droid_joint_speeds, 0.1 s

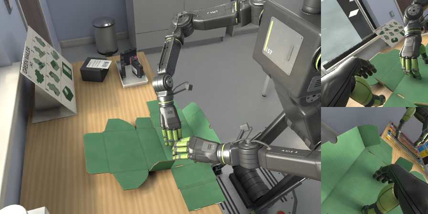R joints 75 29 -106 82 110 -36 -51, 461 -31 817, 0 1 -100, 3 100 1, 74, tips 16 0 124, 21 90 125, 5 89 125, -12 91 122, -28 92 108. L joints 84 62 -119 115 -35 -17 123, 480 150 923, 32 -39 -86, -74 47 -48, 60, tips 15 -9 125, 21 -84 126, 4 -84 126, -12 -82 121, -28 -88 109. Torso joints 456. Base. Camera 723 672 1641, -21 -72 -66, -96 29 -1

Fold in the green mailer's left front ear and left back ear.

[0.00, 0.00, 0.00, 0.00, 0.00, 0.00, 0.00, 0.25, 0.000, 0.000, 0.000, 0.000, 0.000, 0.000, 0.000, 0.000, 0.000, 0.000, 0.000, 0.000, 0.000, 0.000, 0.000, -0.41, -0.07, 0.83, -0.58, -0.53, 1.29, -0.21, 0.57, 0.000, -0.023, 0.001, 0.000, 0.041, 0.000, 0.000, 0.041, 0.000, 0.000, 0.033, 0.000, 0.001, 0.043, 0.000, 0.000, 0.000, 0.000, 0.00]
